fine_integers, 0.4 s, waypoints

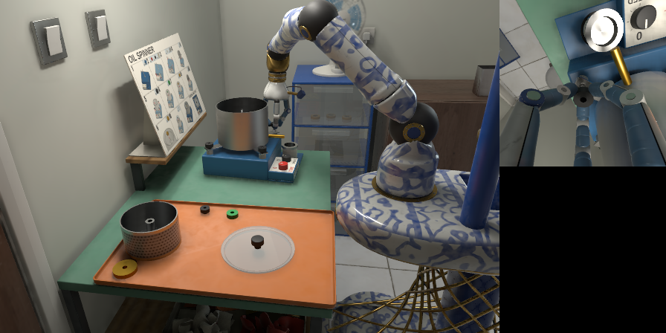R 435 -333 124, 5 4 -100, 77 64 6, 20, tips 0 -16 146, 15 9 146, -17 10 146. Base. Camera 280 945 594, 17 -88 -44, -98 -18 -4
43542,-33343,12411,13234,28181,832,1990,0,-1641,14613,1487,894,14598,-1733,1016,14586,0,0,0

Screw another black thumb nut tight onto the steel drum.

43641,-33299,11687,13235,28156,810,492,0,-650,14177,121,242,13898,-372,263,13938,-4,-1,-3
